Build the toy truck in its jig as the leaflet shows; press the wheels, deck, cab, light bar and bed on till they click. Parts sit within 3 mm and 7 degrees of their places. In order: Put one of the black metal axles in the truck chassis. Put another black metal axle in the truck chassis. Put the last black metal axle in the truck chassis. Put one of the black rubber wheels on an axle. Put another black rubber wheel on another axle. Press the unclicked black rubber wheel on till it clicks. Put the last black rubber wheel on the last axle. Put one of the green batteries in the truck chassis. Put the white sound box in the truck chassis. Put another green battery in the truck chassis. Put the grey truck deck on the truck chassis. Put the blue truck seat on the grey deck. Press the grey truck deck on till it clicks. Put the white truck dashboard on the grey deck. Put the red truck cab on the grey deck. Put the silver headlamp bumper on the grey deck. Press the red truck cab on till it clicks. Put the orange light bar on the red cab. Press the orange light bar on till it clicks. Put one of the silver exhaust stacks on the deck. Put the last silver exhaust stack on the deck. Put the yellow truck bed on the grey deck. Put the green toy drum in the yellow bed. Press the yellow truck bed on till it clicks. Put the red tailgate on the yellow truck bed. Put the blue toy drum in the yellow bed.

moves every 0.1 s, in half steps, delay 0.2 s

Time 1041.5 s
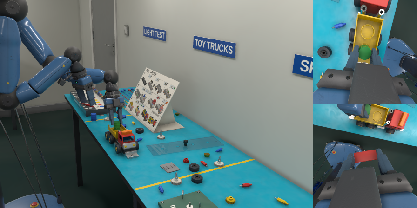C518 R422610598521597511573491433059e347594562 L452644615514594469409500458032e367577652

hold
L500500500500500500510
L500500500500500500509
hold
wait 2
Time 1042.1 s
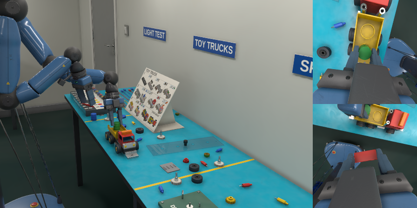C518 R422610598521597511573491433059e347594562 L451644616514594469409500458032e366577653

hold
R510510506496494500500 L500488500
R530526518485484501500 L500466500
R544538527479478502500 L500454513500498500500
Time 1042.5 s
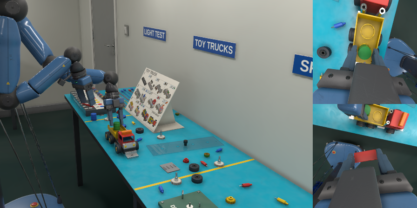C518 R422610598521597511573491433059e347594562 L451644616514594469409500458041e366577653

R548538531477474503500 L499458541503494501500
R547534532477474503500 L497472570506490503500
R543530534477474503500 L494486590506486503500
R538526537479474502500 L488496600507486505500
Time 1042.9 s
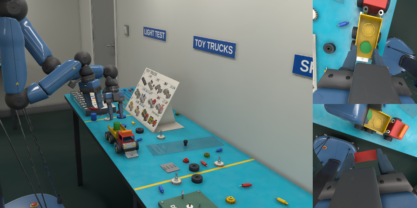C518 R430618603519598500583484447059e357595566 L451636620515594471410500456041e365578654

R536522537479474502500 L483498604507484505500
R534520538479472502500 L480498602509484504500
R532516539477472503500 L474498600509484504500
R531512540477474503500 L469498598508482507500
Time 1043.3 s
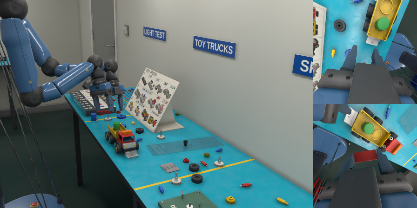C518 R440625612518597484593478471059e371594577 L448634644514596478416500445041e359582663

R527508542480474504500 L464496599508482507500
R524504544480474504500 L461494596508482507500
R522500545477474503500 L454494593508482507500
R518498542477474503500 L450492588508482507500
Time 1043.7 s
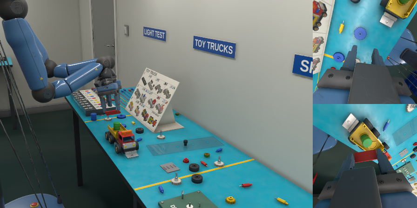C518 R447627621519594472598479495059e379591587 L441633666513598486424500435041e354585669

R515500540477474503500 L444492587506480508500
R508510528475476504500 L441492584506480508500
R498524508473480505500 L435490582506480508500
R489536492472482506500 L431490575507478510500
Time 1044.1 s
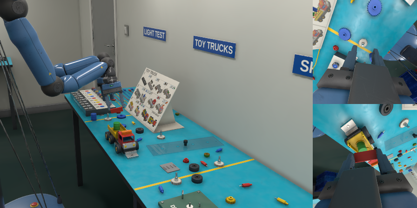C518 R450627629523589460597482515059e384588594 L431632684509599492434500425041e348587673

R485538485471484504500 L429488570507478510500
R484536483471482504500 L428488564505480509500
R485534481472482506500 L432488555505480509500
R488524486478486505500 L452490537504486507500
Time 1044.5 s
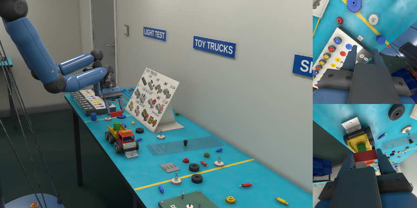C518 R449635629526579445594492532059e384586599 L416629701504600498447500415041e341590676

R494510494 L479496516
hold
hold
hold
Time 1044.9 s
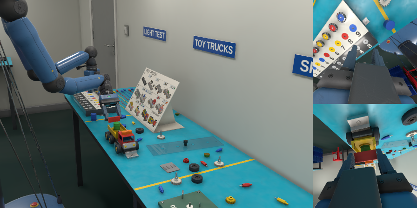C518 R446640626530571436591500542059e383586600 L405627709500600500456500410041e336591676

hold
R498510501
R498518501
R499518503
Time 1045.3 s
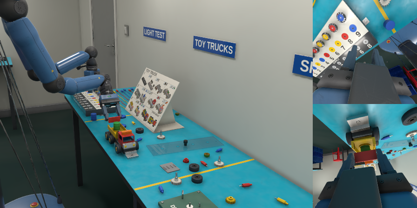C518 R447640626529571436591500542059e383586600 L406627709500600500455500411041e336591676

R501516502
R500510500
hold
hold
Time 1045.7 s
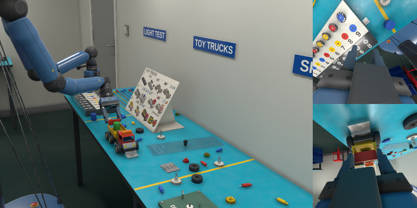C518 R446644627529571436591500542059e383585601 L406628709500600500455500411041e336591676

R500504500
R500508500
R500508500
R500508500
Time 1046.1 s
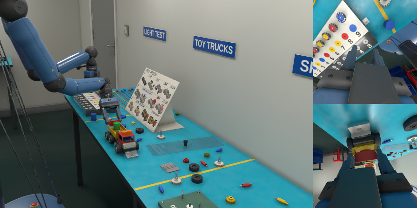C518 R446645626529571436591500542059e384585601 L406627709500600500455500411041e336591676

R500506500
hold
hold
R500500500500500500510
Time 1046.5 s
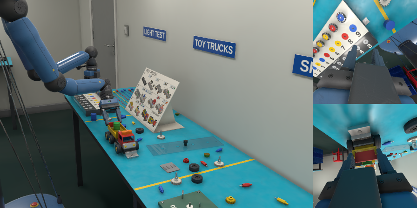C518 R446647627529571436591500542059e384585601 L406627709500600500455500411041e336591676

R500500500500500500508
hold
hold
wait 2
R499494498 L495500498
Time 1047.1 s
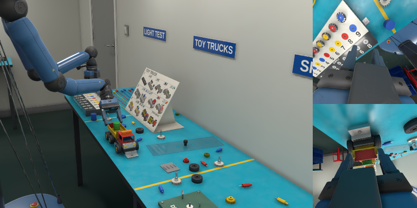C518 R446647627529571436591500542067e384585601 L406628709500600500455500411041e336591676

R499474498 L476506490
R497458504502500499500 L455510479
R486462528511500503500 L437512470
R470478555520498507500 L427512466500498500500
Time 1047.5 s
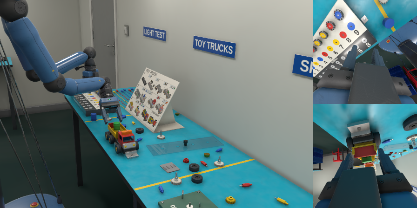C518 R447642627530571436591500542067e383586600 L401629707500600500455500411041e331593674

R459498576526496511500 L425508465
R451514590531496515490 L427506464500500500500
R445518596532496517500 L436502469
R438516597534498516500 L446500475
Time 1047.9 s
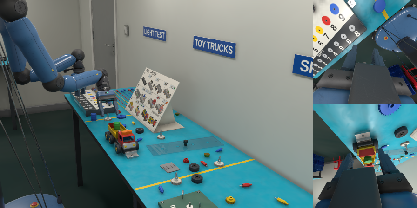C518 R439640640526582449590499544067e382585602 L386631700500600500456500410041e319595668

R437516595535498518500 L469498485
R437518595535498518500 L490500494
R437520595535500518500
R439520594535502518500
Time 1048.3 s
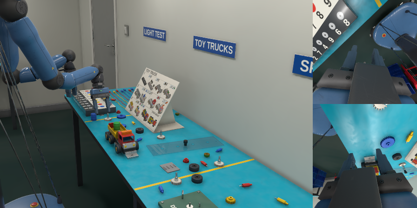C518 R426644661515595472589499545057e380584606 L377631696500600500456500410041e308595663

R442516586532504517500
R447510571525504514500
R468504542515504508500
R489502513506502503500 L500498500
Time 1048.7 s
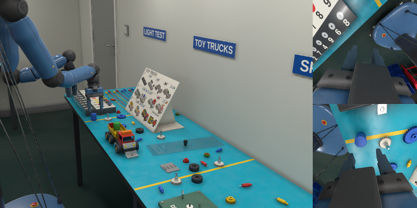C518 R413647681503600495590500544057e379582610 L377631696500600500456500410041e308595663

hold
R502500499
hold
hold
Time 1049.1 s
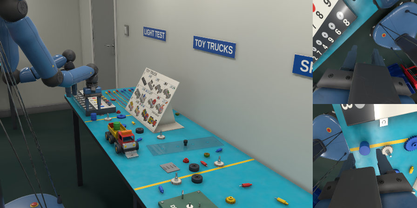C518 R410648684500600500590500543057e378582611 L377631696500600500456500410041e308595663

R498524501500500500490
R497546499
R499544498
R500530500
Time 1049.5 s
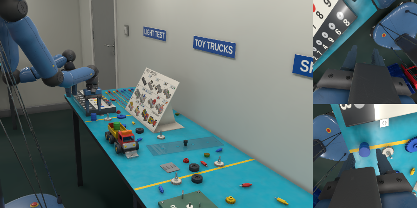C518 R410651684500600499590500543057e378582611 L377631696500600500456500410041e308595663

R500516500
R500506500
R500502500
hold
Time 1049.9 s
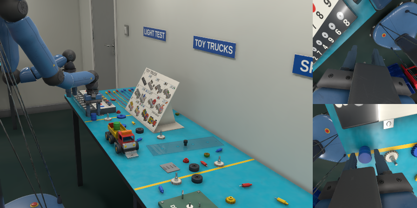C518 R410657684500600499590500543047e379581612 L377631696500600500456500410041e308595663

hold
R500498500500500500460
R500498500500500500460
R500500500500500500460
R500500500500500500461
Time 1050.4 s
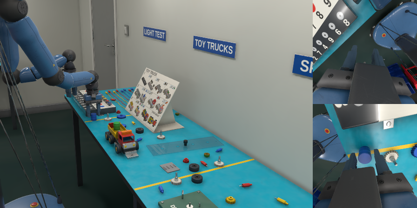C518 R410657684500600500590500543039e379581613 L377631696500600500456500410041e308595663

hold
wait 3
R499476498
R504450498503498501500
R520432496504496500500
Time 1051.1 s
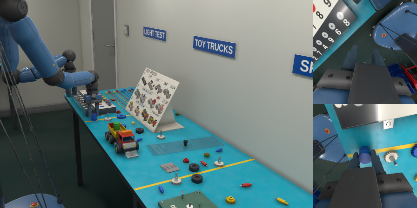C518 R410657684500600499590500543032e379581612 L377631696500600500456500410041e308595663

R543428491506494499500
R566430483512492498500
R582438474514490497500
R585440468515490494500
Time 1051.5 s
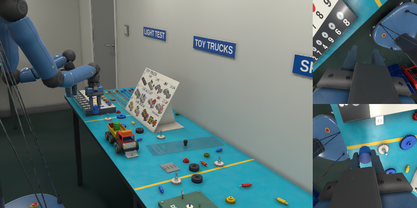C518 R414644683501600503589498545032e380583609 L377631696500600500456500410041e308595663

R583440465514490492500
R579438458512488489500
R577438452511488487500
R572438448511488487500
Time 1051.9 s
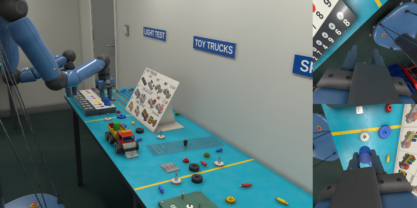C518 R433630676503599515585489551032e385584603 L377631696500600500456500410041e308595663

R567440444511488487500
R564438436510490485500
R559438432507490483500
R556440427506490481500
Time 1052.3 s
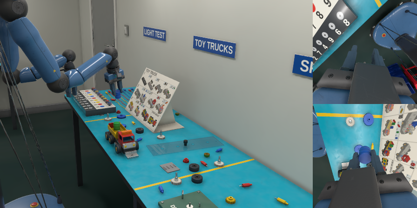C518 R449616665511596525578476558032e389585597 L377631696500600500456500410041e308595663

R547450423503492485500
R533492417497502495500
R519538413489514506500
R506564413483520511500
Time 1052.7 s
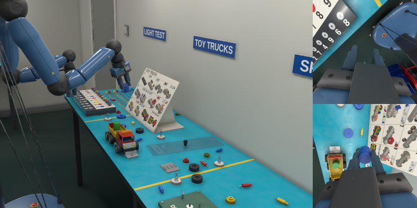C518 R461603648521593531570464562032e391586590 L377631696500600500456500410041e308595663

R496574416481524515500
R489576415482526517500
R481572415483524518500
R474570414483524518500
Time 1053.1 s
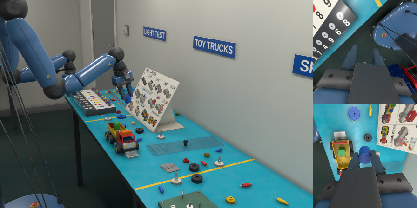C518 R463615629517597518580476555032e388589583 L377631696500600500456500410041e308595663

R474568418483522516500
R480562433487510514500
R488552452493498513500
R494528476498496508500
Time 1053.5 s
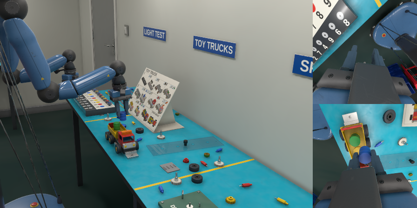C518 R459631610506600504591493541032e383591578 L377631696500600500456500410041e308595663

hold
hold
hold
hold
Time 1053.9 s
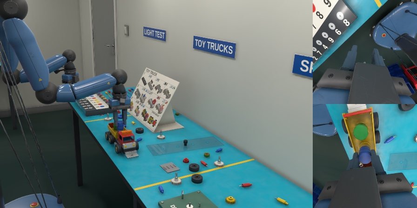C518 R457639604500600500591500542032e383591577 L377631696500600500456500410041e308595663

R500516500
R500530500499502498500
R500530500
R500520500
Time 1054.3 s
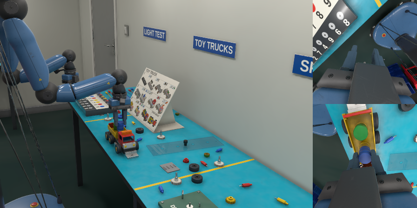C518 R457641604500600500591500542032e382592576 L377631696500600500456500410041e308595663

R499510498
hold
R500500500
hold
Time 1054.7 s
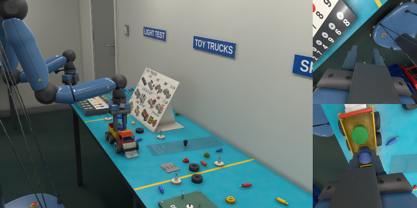C518 R457645604500600500591500541032e382592576 L377631696500600500456500410041e308595663

R500500500500500500510
R500500500500500500509
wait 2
R500496500
R498476501
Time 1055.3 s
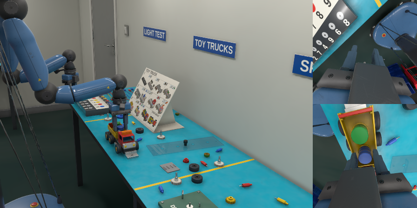C518 R457645604500600500591500541042e382592576 L377631696500600500456500410041e308595663

R500450500
R505428502503500494500
R509410504506500486500
R508400502507500478500
